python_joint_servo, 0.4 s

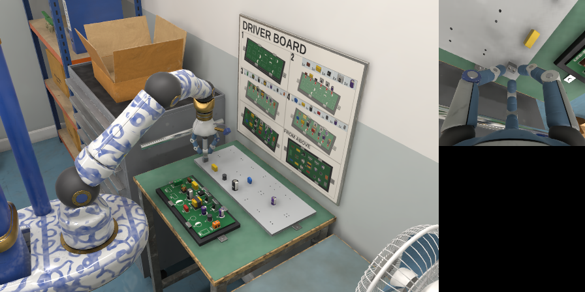R joints -4 46 41 86 -33 60 -138, 514 264 43, -1 0 -100, -98 -18 1, 25, tips 0 -21 146, 18 10 146, -18 10 146. Torso joints 469. Base. Camera 92 -902 879, 32 77 -55, 92 -38 -1
arm.servo_j([-0.064, 0.808, 0.715, 1.505, -0.571, 1.050, -2.404])
arm.gripper.move(0.025)
arm.move_thumb(0.000, -0.021, 0.146)
arm.move_index(0.018, 0.010, 0.146)
arm.move_middle(-0.018, 0.010, 0.146)
torso.move(0.469)
base.move(0.000, 0.000, 0.000)

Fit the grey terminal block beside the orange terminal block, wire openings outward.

arm.servo_j([-0.065, 0.812, 0.711, 1.512, -0.577, 1.030, -2.400])
arm.move_index(0.018, 0.011, 0.146)
arm.move_middle(-0.017, 0.010, 0.146)
